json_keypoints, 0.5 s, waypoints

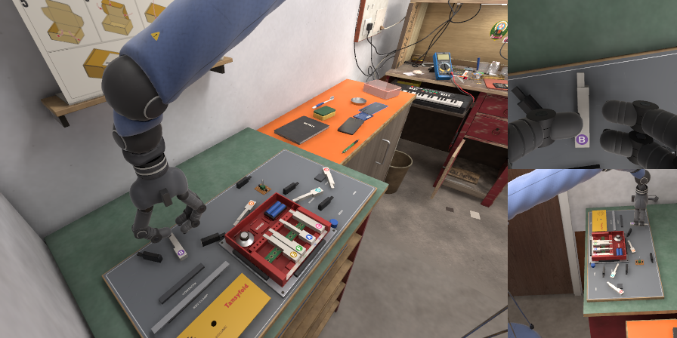R 935 -18 57, -2 0 -100, -62 -78 1, 16, tips 0 -21 159, 15 18 160, -15 18 160. Camera 629 293 524, 25 -75 -60, -96 -29 -4
{"arm": {"points": [936.9, -18.2, 177.1, 946.3, -4.1, 56.9, 923.8, -32.6, 57.3], "thumb": [0.0, -20.5, 158.9], "index": [15.2, 18.2, 159.8], "middle": [-15.2, 18.4, 159.7]}}

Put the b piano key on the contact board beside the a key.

{"arm": {"points": [944.0, -14.1, 169.0, 953.3, 0.5, 48.9, 933.7, -30.2, 49.1], "thumb": [0.0, -20.5, 158.3], "index": [15.2, 18.2, 159.7], "middle": [-15.2, 18.1, 159.6]}}
